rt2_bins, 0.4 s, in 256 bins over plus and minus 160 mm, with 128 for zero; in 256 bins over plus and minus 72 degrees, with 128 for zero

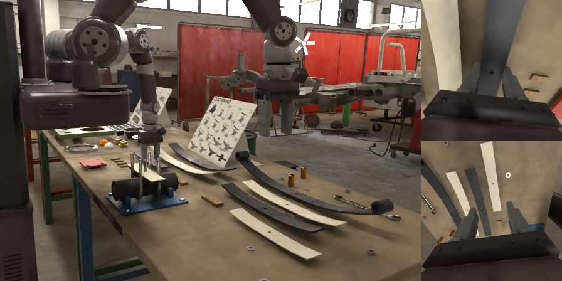R 413 -385 275, 1 0 -100, -100 -1 -1, 58. L 412 391 24, -1 -1 -100, -100 1 1, 45. Base. Camera -170 -1038 425, 51 83 -20, 85 -52 2

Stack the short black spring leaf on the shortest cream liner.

0 128 128 128 128 128 128 98 127 126 143 128 128 128 161 128 128 128
